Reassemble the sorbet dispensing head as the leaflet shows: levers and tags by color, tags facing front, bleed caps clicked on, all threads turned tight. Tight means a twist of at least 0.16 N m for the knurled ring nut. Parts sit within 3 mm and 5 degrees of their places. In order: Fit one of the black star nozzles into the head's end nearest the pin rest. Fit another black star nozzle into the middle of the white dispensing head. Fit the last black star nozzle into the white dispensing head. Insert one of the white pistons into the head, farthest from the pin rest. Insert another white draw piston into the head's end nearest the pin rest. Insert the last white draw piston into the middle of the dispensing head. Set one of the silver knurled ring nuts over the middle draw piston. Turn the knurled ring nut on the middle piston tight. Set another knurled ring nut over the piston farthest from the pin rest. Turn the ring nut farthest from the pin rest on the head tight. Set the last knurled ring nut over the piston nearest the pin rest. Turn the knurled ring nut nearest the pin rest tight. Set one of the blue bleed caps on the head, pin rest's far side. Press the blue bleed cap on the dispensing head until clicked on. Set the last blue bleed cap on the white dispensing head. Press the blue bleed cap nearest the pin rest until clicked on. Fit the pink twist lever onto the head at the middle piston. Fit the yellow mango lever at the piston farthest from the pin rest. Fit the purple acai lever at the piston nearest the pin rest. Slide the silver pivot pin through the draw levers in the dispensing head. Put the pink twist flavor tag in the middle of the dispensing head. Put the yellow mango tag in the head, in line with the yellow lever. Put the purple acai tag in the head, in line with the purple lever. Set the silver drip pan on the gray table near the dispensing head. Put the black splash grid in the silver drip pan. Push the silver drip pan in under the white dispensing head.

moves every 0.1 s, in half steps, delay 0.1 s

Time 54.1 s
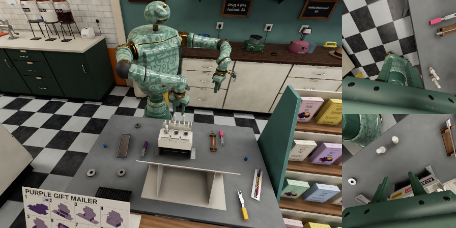C542 R516673442500600500589500454046e446595435 L585663491500600500438500421034e601607561

R541552572500520500500
R539548569501520499500
R531538554501516499500
R520526537501510499500
R510512518
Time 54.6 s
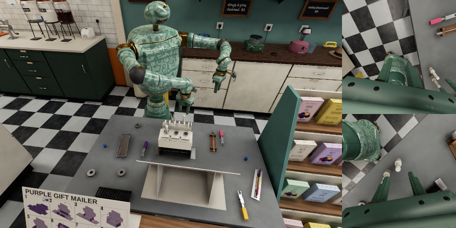C542 R526685459500600500580500440046e461604439 L585663491500600500438500421034e601607561

R501504507500502500500
hold
hold
R499508499
R497520497
R499534499
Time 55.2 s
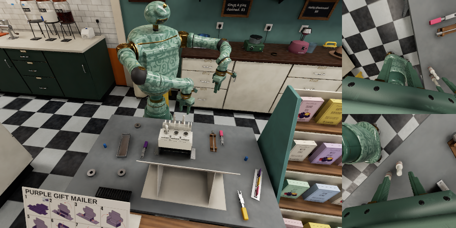C542 R527687460500600500579500438046e463606440 L585663491500600500438500421034e601607561

R499540499
R500544500
R500542500
R500532500
R499522501
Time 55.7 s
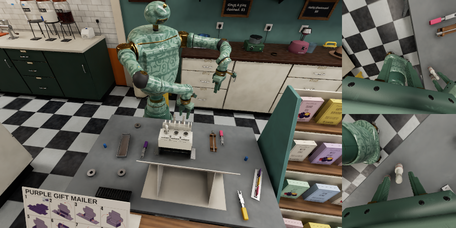C542 R526698460500600500579500439046e464613441 L585663491500600500438500421034e601607561

R499510501499500499500
hold
hold
hold
R500498500500500500464
hold
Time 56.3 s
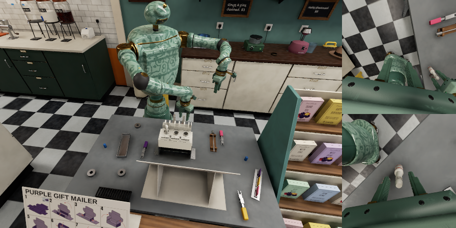C542 R526701460500600500579500438046e464615442 L585663491500600500438500421034e601607561

hold
hold
R500494500
R500484497500500500494
R499464487
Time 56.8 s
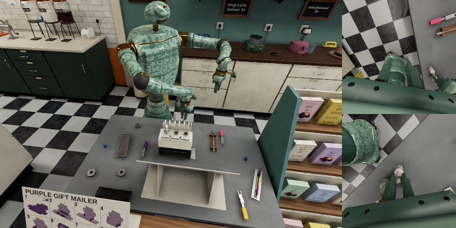C542 R526700460500600500579500438016e464615442 L585663491500600500438500421034e601607561

R498440473
R497420458500498500500
R497410449
R498404445500498500500
R498402442
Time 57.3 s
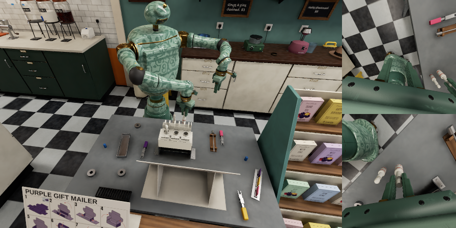C542 R526684451501600500579499439016e460604439 L585663491500600500438500421034e601607561

R498402442501498501500
R498404445501496501500
R497408443
R497412438499498501500
R498430428499496501500
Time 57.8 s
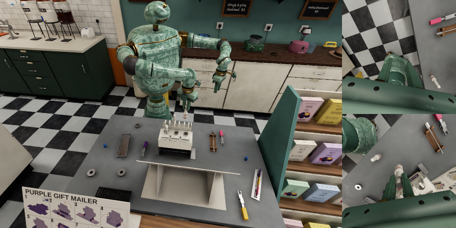C542 R526658436501600501581500441016e455589438 L585663491500600500438500421034e601607561

R499454415
R498478405499496499500
R498496405499496499500
R498512422499496499500
R498528451
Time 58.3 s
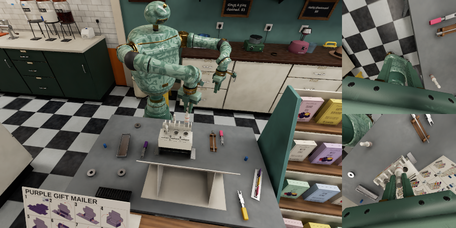C542 R525647413500600501583500444016e459586440 L585663491500600500438500421034e601607561

R498538476
R499542493
R500538500
R499530501
R500516500
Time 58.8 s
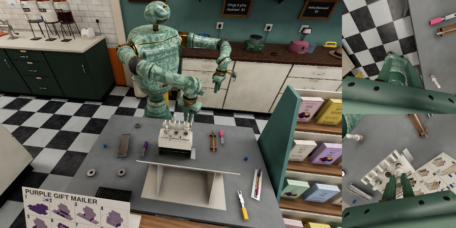C542 R525657406500600500583500445016e462593440 L585663491500600500438500421034e601607561

R499506501
hold
hold
hold
R497504500500498500500
R496510499
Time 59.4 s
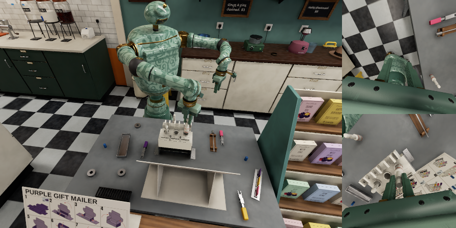C542 R525659406501600500583500445016e462594440 L585663491500600500438500421034e601607561

R496522499
R496530499
R494542500
R497550500
R500548500
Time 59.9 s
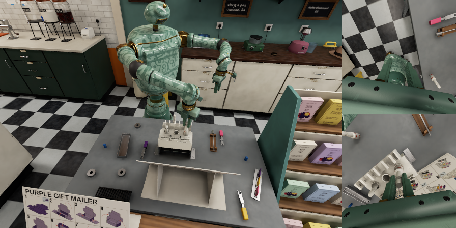C542 R524666406500600500584500445016e461598440 L585663491500600500438500421034e601607561

R500542500
R499528501
R499516501
hold
hold
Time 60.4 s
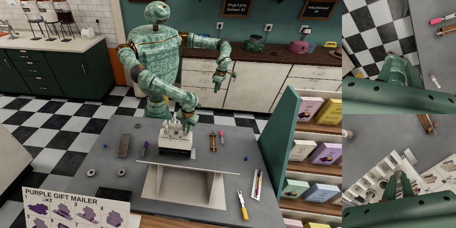C542 R524675405500600500584500445016e462603440 L585663491500600500438500421034e601607561

hold
R500504500500500500515
hold
hold
hold
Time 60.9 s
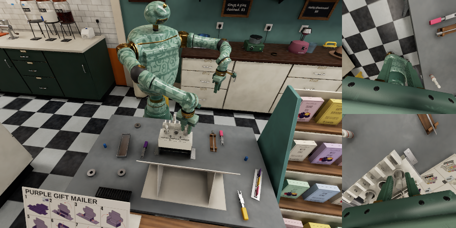C542 R524676405500600500584500445031e463604440 L585663491500600500438500421034e601607561

R500490503
R500478503
R499462501
R497446506
R493444518500498500500
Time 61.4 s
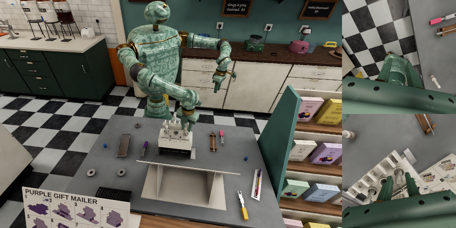C542 R524670406501600500584499445031e462601440 L585663491500600500438500421034e601607561

R488458541500496500500
R483476565500494500504
R479492584501492501500
R477506592501492501505
R475518594501492501500
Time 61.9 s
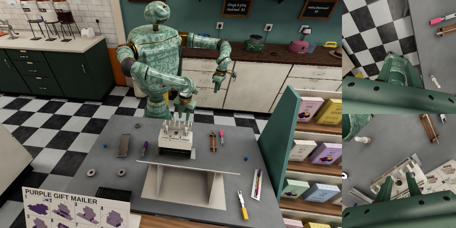C542 R520663421501600500586499450040e453593437 L585663491500600500438500421034e601607561

R475530591501492501504
R478544588501492501500
R481552585500492500500
R481556582500494500500
R479556578501494501500
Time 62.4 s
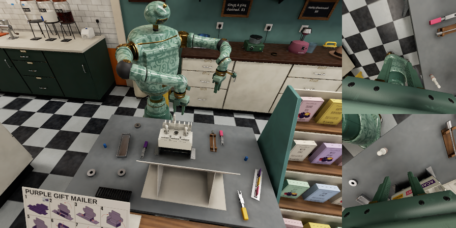C542 R515674444500600499590499456044e447595435 L585663491500600500438500421034e601607561

R481554576501492501500
R485546567501494499503
R488534550501496499500
R490520530
R496508513
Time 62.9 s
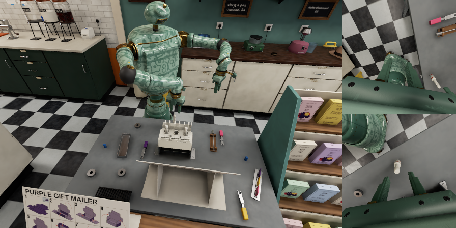C542 R510686461500600500592500461047e450602435 L585663491500600500438500421034e601607561

hold
hold
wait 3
R499508501
R497520500
R497534500
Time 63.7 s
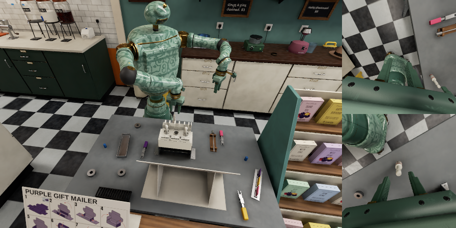C542 R510688462500600500592500461047e450603436 L585663491500600500438500421034e601607561

R499542499
R499544501
R499540501
R500532500
R500522500
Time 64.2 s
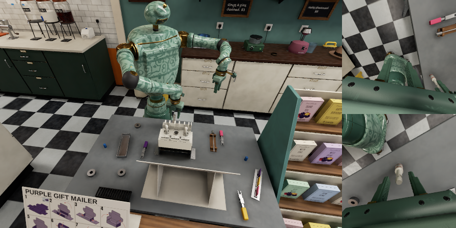C542 R510698462500600500592500461047e451610436 L585663491500600500438500421034e601607561

hold
R499502501
hold
hold
R499500499
R499502499
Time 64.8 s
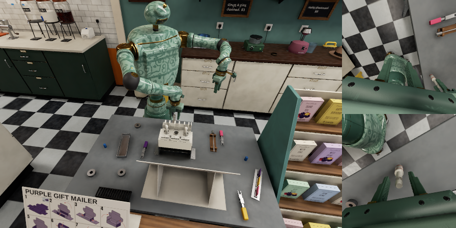C542 R510701462500600500592500461047e452612437 L585663491500600500438500421034e601607561

hold
hold
R499500501499498501464
hold
R500498500500500500500
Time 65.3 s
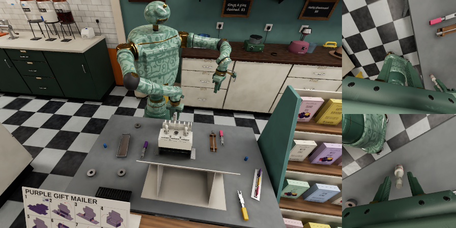C542 R510701462499600500592500461026e452612437 L585663491500600500438500421034e601607561

hold
hold
R499490499500500500494
R499476493
R498452479500498500500
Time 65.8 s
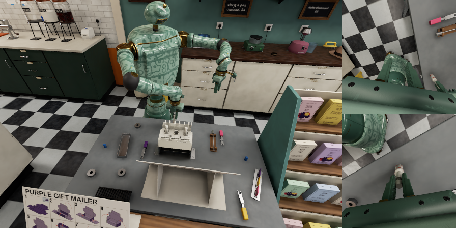C542 R510700461500600500592500461016e452612436 L585663491500600500438500421034e601607561

R500430466500494500500
R501414453500492500500
R500404446500492500500
R501402445500492500500
R502402443499492501500
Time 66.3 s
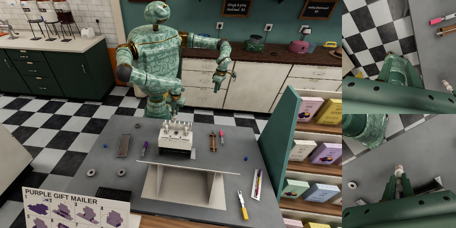C542 R510679450500600500594500467016e446599435 L585663491500600500438500421034e601607561

R501404442499492501500
R500404443500492500500
R501408442500492500500
R501418436500492500500
R502442421499490501500
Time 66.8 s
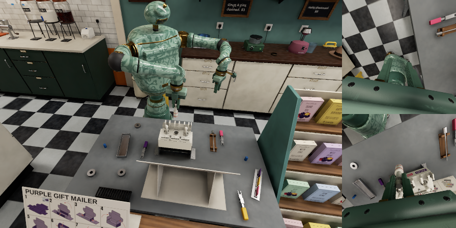C542 R510654434500600500597500474016e440585436 L585663491500600500438500421034e601607561

R502466409499488501500
R502488404500486500500
R501506411500486500500
R501522436497490500500
R501532465
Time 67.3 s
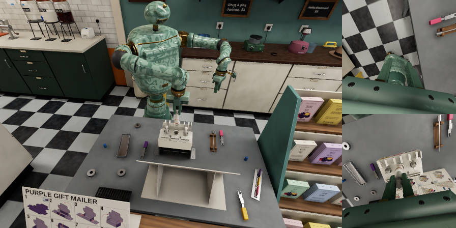C542 R510648411500600501599500485016e444583437 L585663491500600500438500421034e601607561

R500540486
R500542497500498500500
R499536501
R499524501
R499510501
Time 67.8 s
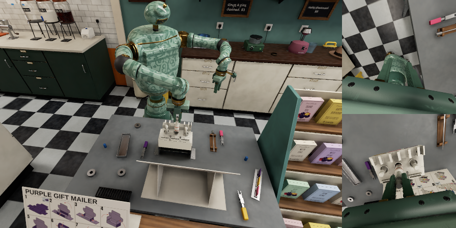C542 R511658408500600500599500486016e446589436 L585663491500600500438500421034e601607561

hold
hold
R499504501
R497512500499502499500
R496522501
R496530501
